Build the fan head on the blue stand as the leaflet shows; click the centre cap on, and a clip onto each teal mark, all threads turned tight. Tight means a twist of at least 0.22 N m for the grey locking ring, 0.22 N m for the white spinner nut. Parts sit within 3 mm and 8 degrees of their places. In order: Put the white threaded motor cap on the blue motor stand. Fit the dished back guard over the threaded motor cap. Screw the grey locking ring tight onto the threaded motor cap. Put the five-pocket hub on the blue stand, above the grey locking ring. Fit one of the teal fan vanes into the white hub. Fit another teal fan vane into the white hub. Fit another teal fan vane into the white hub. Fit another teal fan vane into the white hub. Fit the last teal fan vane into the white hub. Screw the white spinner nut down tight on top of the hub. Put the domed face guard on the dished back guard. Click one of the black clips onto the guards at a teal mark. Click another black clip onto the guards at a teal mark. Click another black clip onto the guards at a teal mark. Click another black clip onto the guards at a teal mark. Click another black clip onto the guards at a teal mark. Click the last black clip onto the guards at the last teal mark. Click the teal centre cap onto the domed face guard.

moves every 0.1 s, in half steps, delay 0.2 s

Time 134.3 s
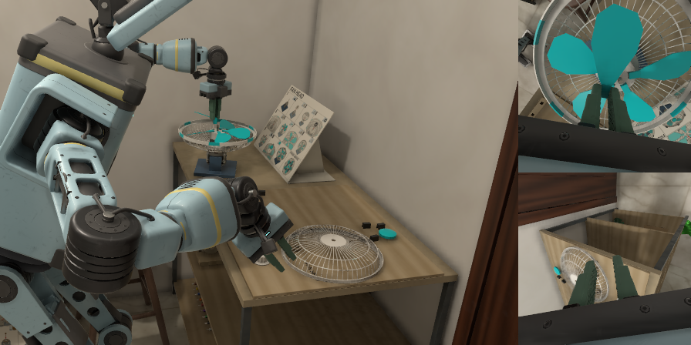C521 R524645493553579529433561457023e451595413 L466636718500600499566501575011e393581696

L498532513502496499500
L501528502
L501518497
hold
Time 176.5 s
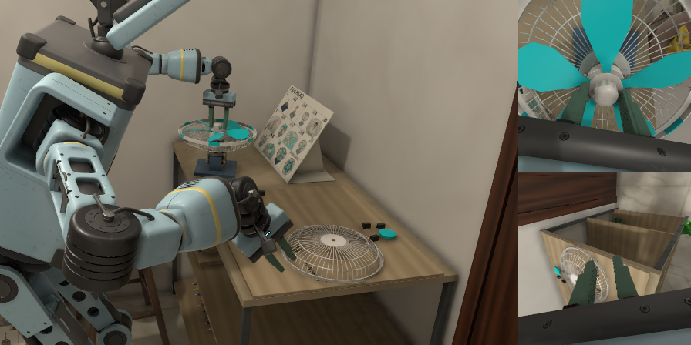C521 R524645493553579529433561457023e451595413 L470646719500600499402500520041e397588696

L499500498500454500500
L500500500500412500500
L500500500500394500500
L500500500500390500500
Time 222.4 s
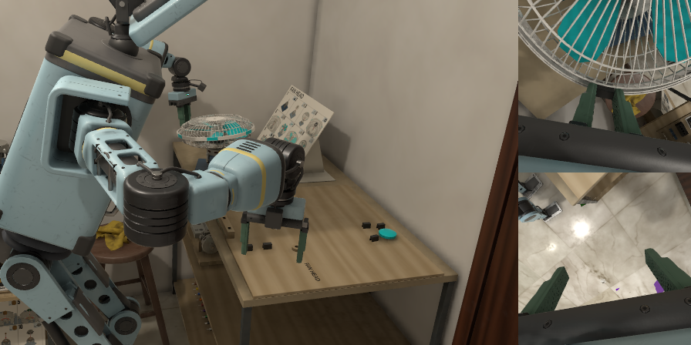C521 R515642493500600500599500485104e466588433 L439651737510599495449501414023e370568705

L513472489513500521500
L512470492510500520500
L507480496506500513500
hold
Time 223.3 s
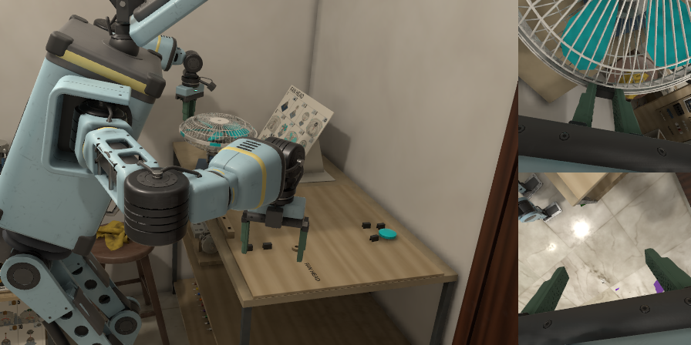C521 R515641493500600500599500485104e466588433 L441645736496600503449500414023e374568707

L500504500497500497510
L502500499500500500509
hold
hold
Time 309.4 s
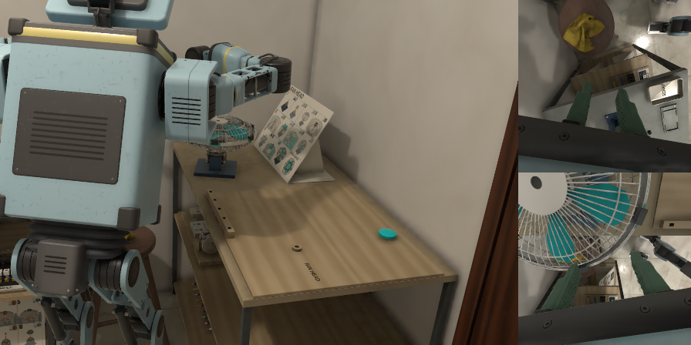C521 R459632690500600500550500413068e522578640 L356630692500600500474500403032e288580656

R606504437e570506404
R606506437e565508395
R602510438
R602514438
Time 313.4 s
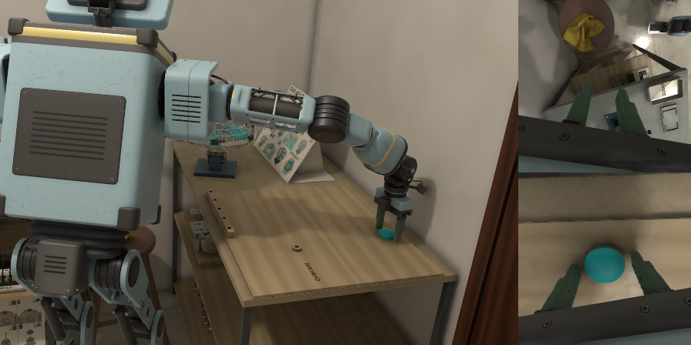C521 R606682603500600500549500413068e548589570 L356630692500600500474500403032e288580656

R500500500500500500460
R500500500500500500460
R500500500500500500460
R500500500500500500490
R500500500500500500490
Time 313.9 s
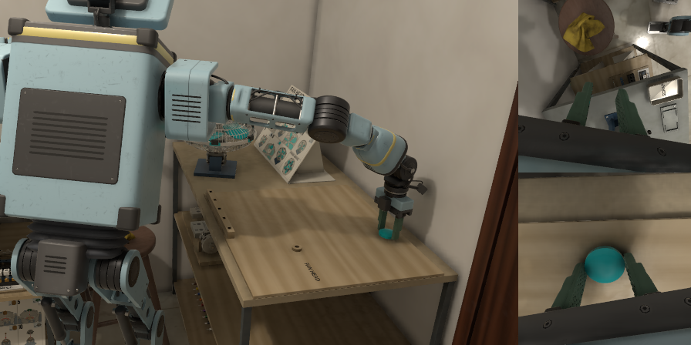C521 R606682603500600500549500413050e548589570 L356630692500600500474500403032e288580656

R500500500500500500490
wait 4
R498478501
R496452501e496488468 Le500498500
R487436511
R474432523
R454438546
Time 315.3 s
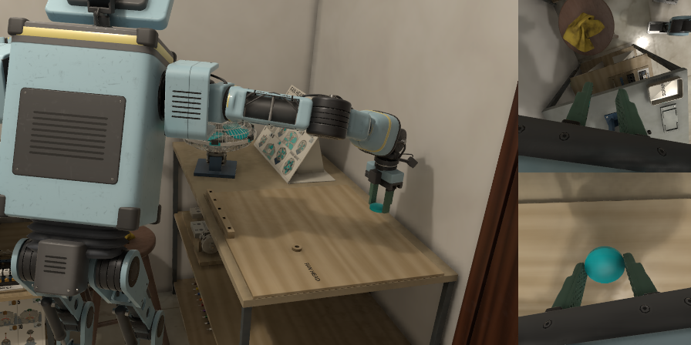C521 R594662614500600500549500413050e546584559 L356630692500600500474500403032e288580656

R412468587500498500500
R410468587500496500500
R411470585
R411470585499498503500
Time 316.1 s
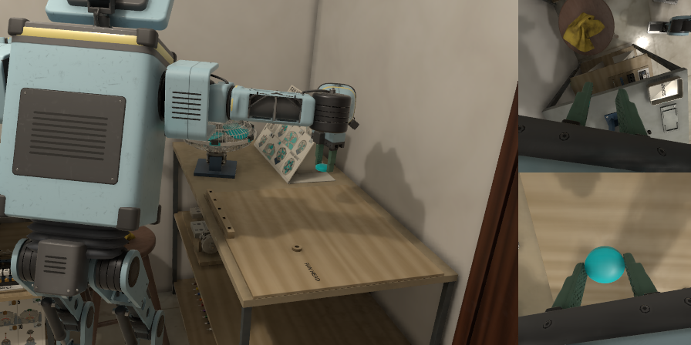C521 R555648651500600500551500414050e548584577 L356630692500600500474500403032e288580656

R411468585500498500500
R412468587500498500500e487490592
R414468586500496500500
R412468587
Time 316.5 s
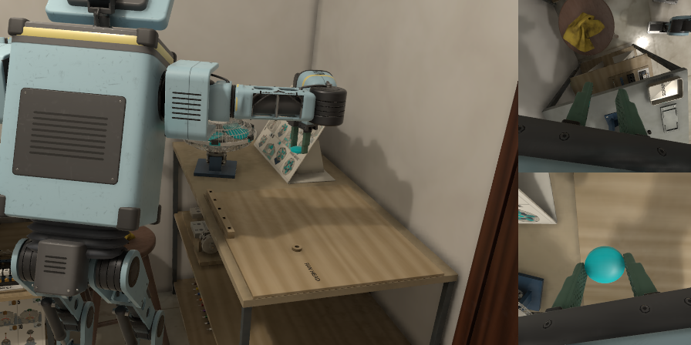C521 R536641670500600499553500415050e547584596 L356630692500600500474500403032e288580656

R411474585
R412478587502498499500
R411482589e449488596
R411490589500498500500e438488597
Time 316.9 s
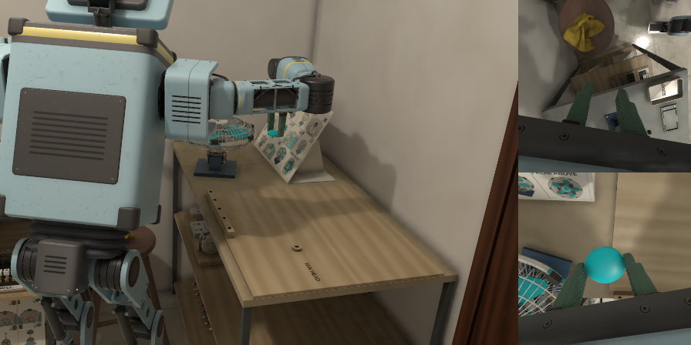C521 R514634691500600500555500416050e539582618 L356630692500600500474500403032e288580656

R410496587501498502500e431492593
R410500587
R413498584502498499500
R424500572
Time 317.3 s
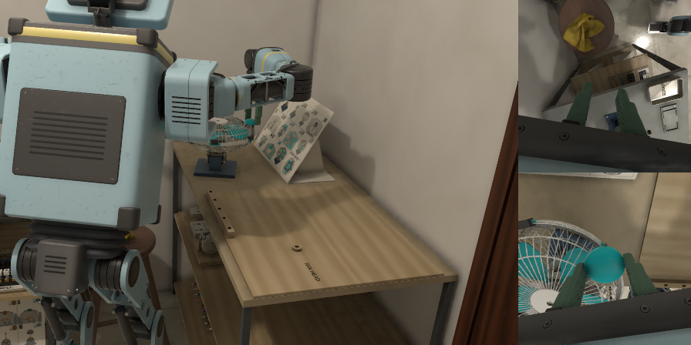C521 R496633708499600499556500417050e523580639 L356630692500600500474500403032e288580656

R439500559
R462502539
R478502524
R491500511
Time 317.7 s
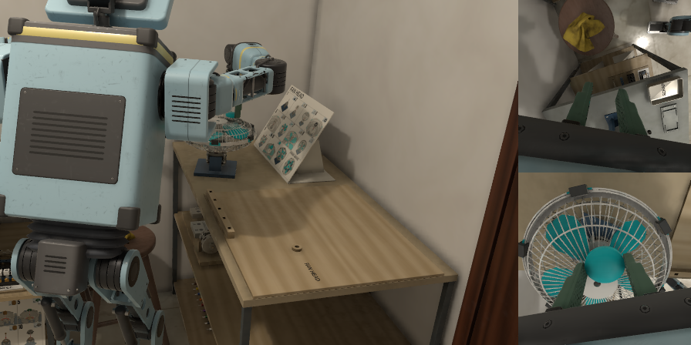C521 R481632723500600500556500417050e508580651 L356630692500600500474500403032e288580656

hold
hold
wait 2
R489502491
R476502483
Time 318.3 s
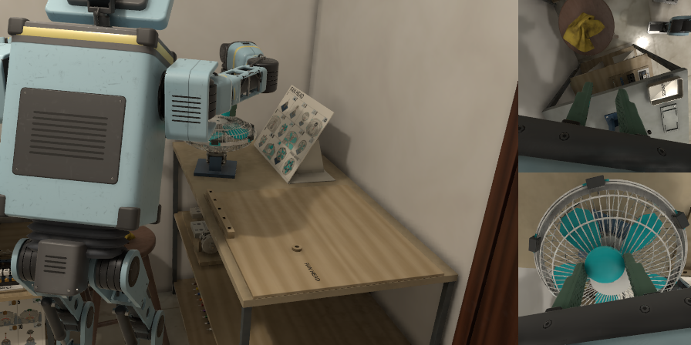C521 R479633725500600500556500417050e506581652 L356630692500600500474500403032e288580656

R470504478
R470504478e507496496
R475508481e506496498
R483508486
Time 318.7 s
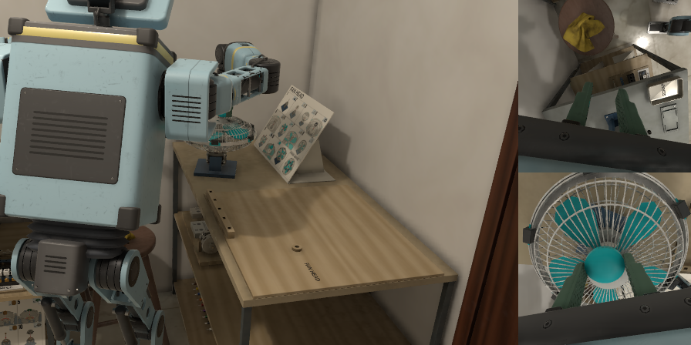C521 R474633721500600500556500417050e508581651 L356630692500600500474500403032e288580656

R492510494
R497508499
R500510500
R500508500
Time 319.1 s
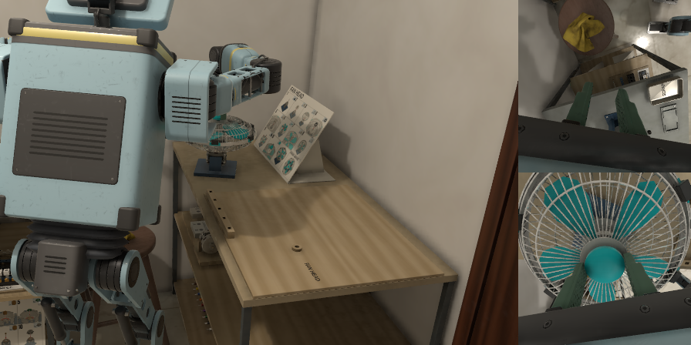C521 R471635719500600500556500417050e508581651 L356630692500600500474500403032e288580656

R500508500
R500508500
hold
hold
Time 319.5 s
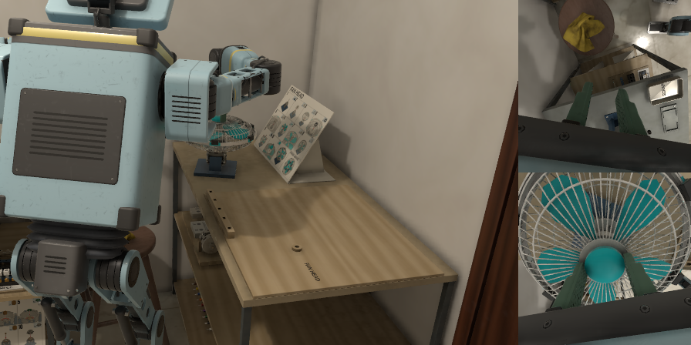C521 R471637719500600500556500417050e508582651 L356630692500600500474500403032e288580656

R500506500
R500510500
R500514500
R500516500
R502516499
R502514499
R502508499
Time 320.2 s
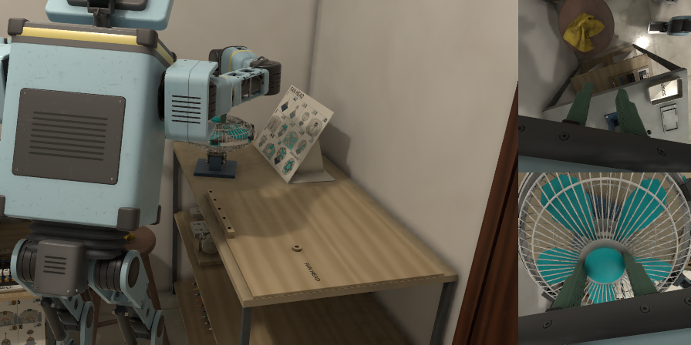C521 R470637719500600501556500417050e508582651 L356630692500600500474500403032e288580656

R502502499
R502496499
R502490499
R500490500
hold
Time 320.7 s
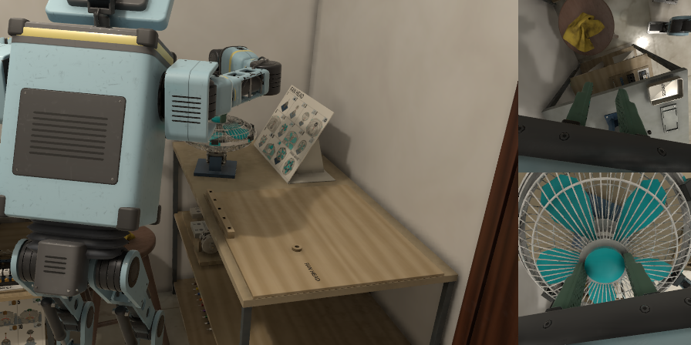C521 R471637719500600500556500417050e508582651 L356630692500600500474500403032e288580656

hold
hold
hold
R500500500
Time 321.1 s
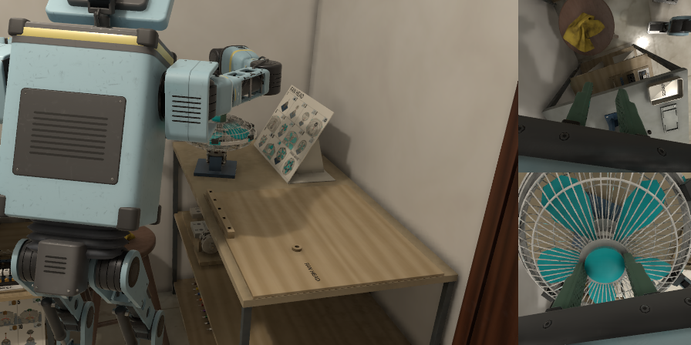C521 R471636719500600500556500417050e508582651 L356630692500600500474500403032e288580656

R500506500
hold
R499500498499500498515
hold
hold
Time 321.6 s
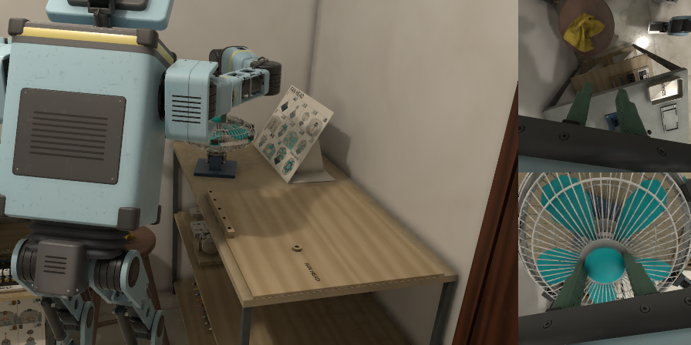C521 R471637719500600500556500417059e508582651 L356630692500600500474500403032e288580656

hold
hold
hold
R502482499501498502500
R503462497501494502500
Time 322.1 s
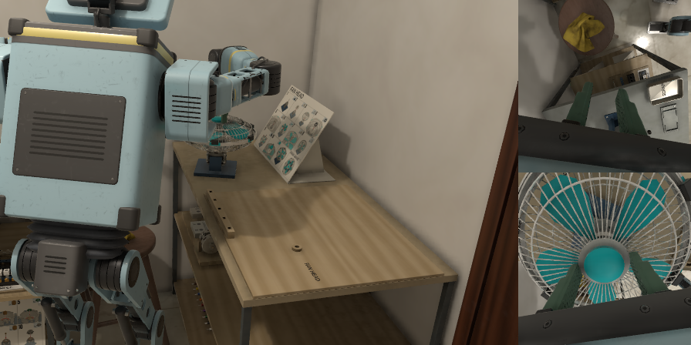C521 R471637719501600500556500417065e508582651 L356630692500600500474500403032e288580656

R508460485500486500500
R515470468499474498500
R529480445500458500500e551486463
R539488425500442500500e568490445
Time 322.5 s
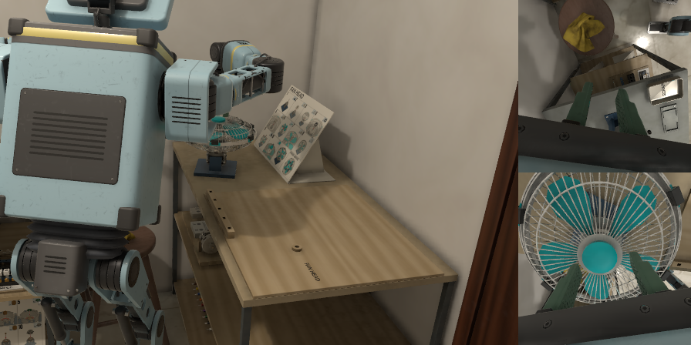C521 R472630715500600500565500424065e512579649 L356630692500600500474500403032e288580656

R549494405498422501500e578502429
R554496393499404503500e584504413
R557496388499398503500e579504404
R557496388500400500500e569506400
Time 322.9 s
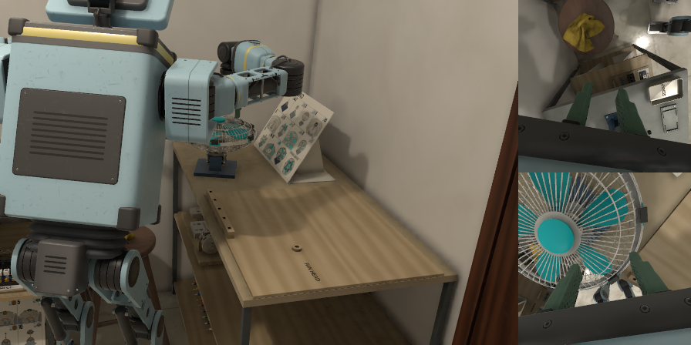C521 R483628696500600500596500471065e528578634 L356630692500600500474500403032e288580656

R551498398500414500500e556506405
R545498410498432501500e544506413
R533498433498454501500
R522500455498472501500
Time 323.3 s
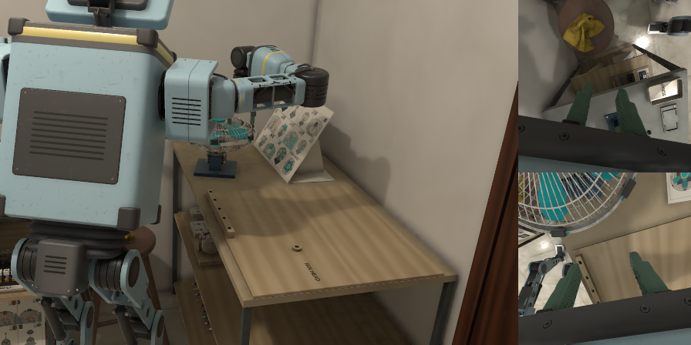C521 R494627674500600501594500535065e541579613 L356630692500600500474500403032e288580656

R512500477
R504500492499496498500
R500500500
hold
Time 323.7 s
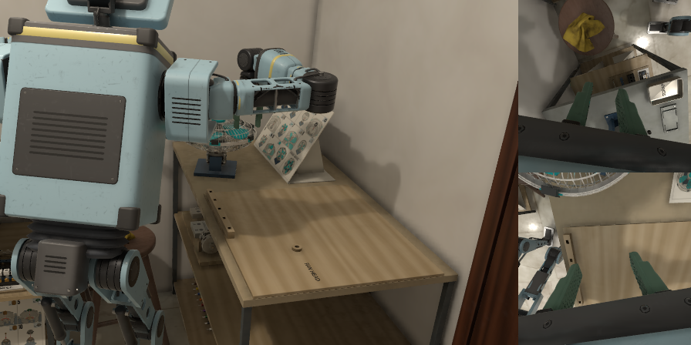C521 R497627668500600500588499547065e544580606 L356630692500600500474500403032e288580656

hold
hold
hold
hold
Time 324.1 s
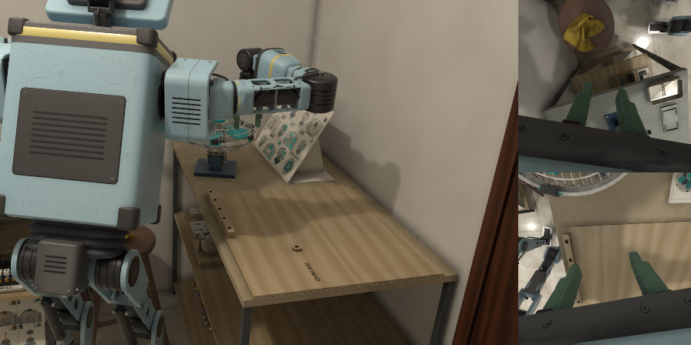C521 R497627668501600500588499547065e544580607 L356630692500600500474500403032e288580656

hold
hold
hold
hold
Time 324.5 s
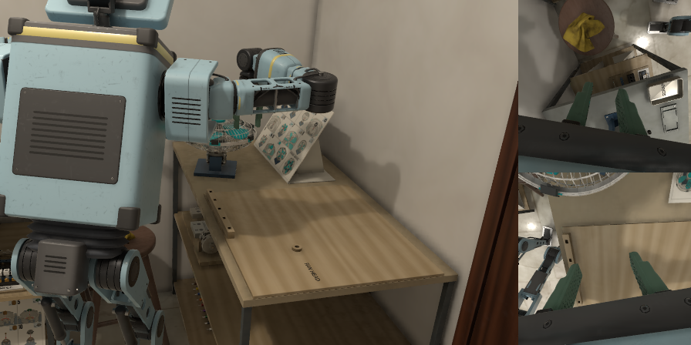C521 R497627668501600500589499546065e544580607 L356630692500600500474500403032e288580656

done
